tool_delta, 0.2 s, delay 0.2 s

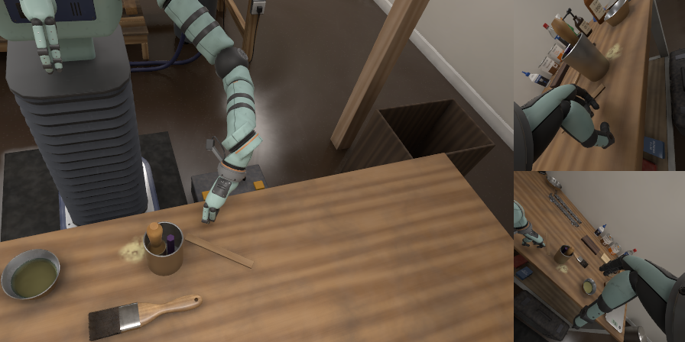R -284 425 554, 0 100 0, 33 0 -94, 81, tips 13 -10 103, 18 89 104, 3 90 105. L 17 789 471, 0 100 0, 37 0 93, 17, tips 13 -19 91, 14 -60 92, 5 -37 62. Camera 808, 12 78 61, 99 -16 0

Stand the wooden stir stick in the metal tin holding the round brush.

R500500500500500500500 L497484500500500500499t500500500i500500500m500500501
